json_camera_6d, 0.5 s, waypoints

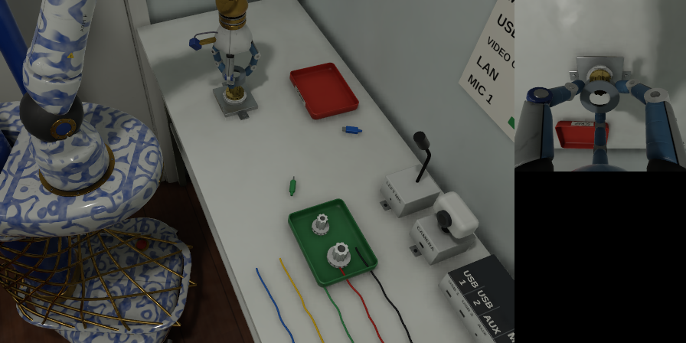R -57 -239 1174, -2 60 80, 14 -79 60, 51, tips 0 -34 146, 28 17 146, -29 17 146. Base. Camera 888, 2 -60 -80
{"arm": {"position": [-0.057, -0.239, 1.174], "rotation": [-0.990, -0.124, 0.069, 0.140, -0.789, 0.598], "gripper": 0.051, "thumb": [0.000, -0.034, 0.146], "index": [0.028, 0.017, 0.146], "middle": [-0.029, 0.017, 0.146]}, "base": [0.000, 0.000, 0.000]}

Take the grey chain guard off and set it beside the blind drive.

{"arm": {"position": [-0.137, -0.283, 1.224], "rotation": [-0.990, -0.123, 0.068, 0.140, -0.789, 0.598], "gripper": 0.036, "thumb": [0.000, -0.014, 0.139], "index": [0.003, 0.002, 0.134], "middle": [-0.003, 0.002, 0.134]}, "base": [0.000, 0.000, 0.000]}
